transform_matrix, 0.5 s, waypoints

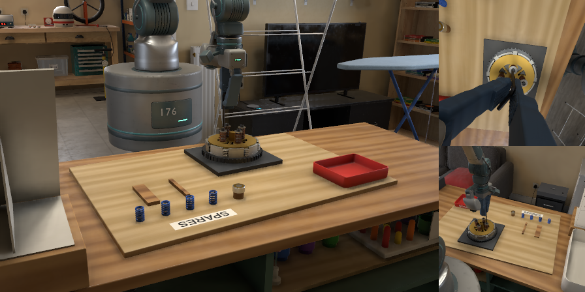R 491 17 168, 1 0 -100, -99 17 -1, 3. Base. Camera 1462 -563 431, -82 47 -32, 49 87 1
matrix: -0.165 -0.986 0.008 0.491 -0.986 0.165 0.000 0.017 -0.001 -0.008 -1.000 0.168; gripper: 0.003
base: 0.000 0.000 0.000

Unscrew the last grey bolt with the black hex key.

matrix: -0.958 -0.288 0.005 0.502 -0.288 0.958 -0.004 0.009 -0.004 -0.005 -1.000 0.168; gripper: 0.000
